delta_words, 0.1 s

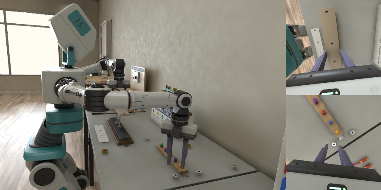R 148 408 696, 0 100 0, 90 1 -43, 45. L -138 309 1157, 1 100 0, 94 -1 33, 56. Base. Camera 477, 1 20 98, 100 -4 0

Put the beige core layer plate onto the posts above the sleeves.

R right 4 down 10 near 5 tipaway 0 L up 1 away 1 close 10 B500500500
